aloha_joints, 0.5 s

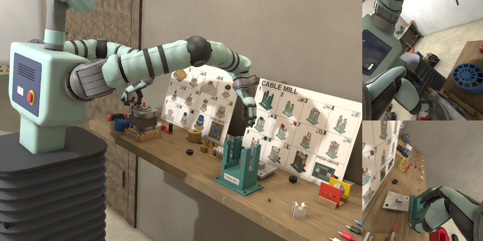R joints 110 62 -119 68 -124 120 -84, 544 -438 176, 0 0 -100, -46 -89 0, 42, tips 13 12 104, 17 66 105, 3 66 105. L joints 94 31 -79 87 -104 130 14, 384 41 132, 0 1 -100, 96 -28 0, 9, tips 14 -24 91, 14 -55 92, 6 -36 62. Torso joints 252. Base. Camera -532 -1280 612, 64 70 -32, 75 -66 6
[1.640, 0.542, -1.374, 1.522, -1.813, 2.269, 0.242, 0.11, 0.014, -0.024, 0.091, 0.014, -0.055, 0.092, 0.006, -0.036, 0.062, 1.920, 1.083, -2.070, 1.193, -2.161, 2.094, -1.471, 0.52, 0.013, 0.012, 0.104, 0.017, 0.066, 0.105, 0.003, 0.066, 0.105, 0.252, 0.000, 0.000, 0.000]

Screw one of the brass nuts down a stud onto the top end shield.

[1.188, 0.695, -0.863, 1.789, -1.861, 1.829, 1.541, 0.11, 0.014, -0.024, 0.091, 0.014, -0.055, 0.091, 0.006, -0.037, 0.062, 1.917, 1.083, -2.069, 1.191, -2.160, 2.092, -1.471, 0.51, 0.013, 0.012, 0.104, 0.017, 0.066, 0.105, 0.003, 0.067, 0.105, 0.252, 0.000, 0.000, 0.000]
